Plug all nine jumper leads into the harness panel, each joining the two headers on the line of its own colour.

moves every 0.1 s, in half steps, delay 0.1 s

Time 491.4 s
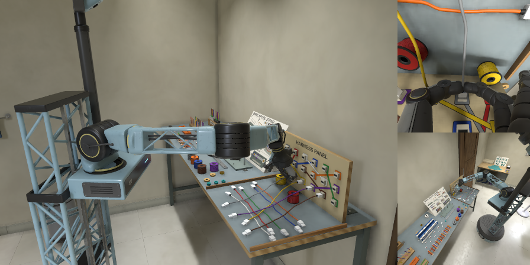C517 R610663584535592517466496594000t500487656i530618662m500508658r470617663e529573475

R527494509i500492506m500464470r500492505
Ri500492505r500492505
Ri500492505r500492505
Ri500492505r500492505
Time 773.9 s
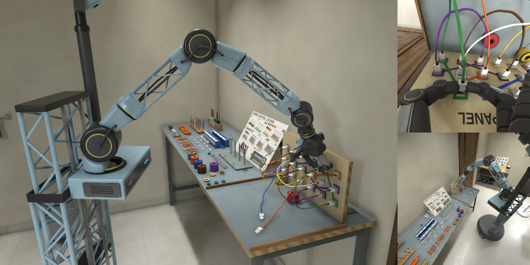C517 R627629535537591518463497593011t500479657i530626656m500514660r470626656e505501524

R511500502
R513500506
R515500505
R515500507
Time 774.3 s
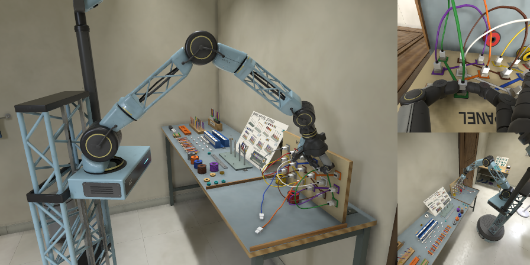C517 R629629535537591518463497593011t500479657i530626656m500514660r470626656e507503524

hold
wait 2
R506500500t500508496m500485492
R508500497t500503499m500495498
R505500496t500499500m500499500
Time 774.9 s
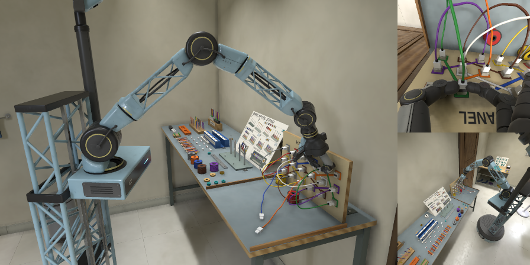C517 R629629535537591518463497593011t500479656i530626656m500514660r470626656e507503524

R501502497m500499500
R490506495500502500500t500499500m500500499
R480508492501504502500t500499500m500500499
R474508493501506502500t500497500m500502499
